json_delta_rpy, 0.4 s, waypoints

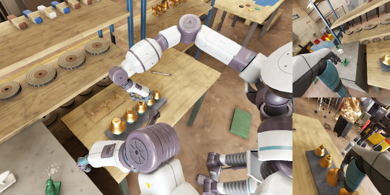R 677 -79 145, 0 -1 -100, -98 -22 0, 0, tips 25 42 132, 28 70 135, 9 56 79. L 594 399 437, 0 -1 -100, -97 -24 0, 119, tips 21 14 152, 30 -130 154, 6 -130 154. Base. Camera 445 544 992, 20 -61 -77, -94 -34 3

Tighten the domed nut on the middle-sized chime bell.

{"right": {"position": {"x": 0.0, "y": 1.2, "z": -2.0}, "rotation": {"roll": 0.2, "pitch": 0.1, "yaw": -50.2}, "thumb": {"thumb_x": 0.3, "thumb_y": 7.3, "thumb_z": -2.6}, "index": {"index_x": 1.0, "index_y": -8.6, "index_z": -4.7}, "middle": {"middle_x": 0.0, "middle_y": 0.8, "middle_z": -0.2}}, "left": {"position": {"x": -0.3, "y": -0.6, "z": 0.4}}, "base": {"forward": 0.0, "left": -0.1, "turn_left": 0.0}}
